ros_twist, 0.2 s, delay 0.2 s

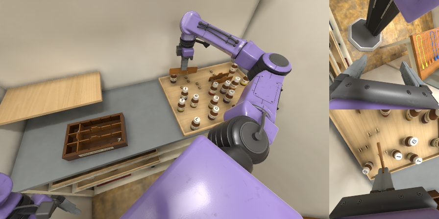R 452 -530 192, 0 0 -100, -79 61 0, 3. L 239 200 165, -50 1 -86, -54 77 32, 94. Base. Head -44 55. Camera 102 -50 639, 41 -40 -82, -69 -72 0

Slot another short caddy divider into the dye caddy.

right_twist: {linear: {x: 0.040, y: 0.239, z: 0.037}, angular: {x: -0.01, y: 0.02, z: -0.60}}
right_gripper: {position: 0.000}
left_twist: {linear: {x: 0.000, y: 0.000, z: 0.000}, angular: {x: 0.00, y: 0.00, z: 0.00}}
left_gripper: {position: 0.094}
cmd_vel: {linear: {x: 0.000, y: 0.000}, angular: {z: 0.00}}
head: {pan: 0.00, tilt: 0.00}
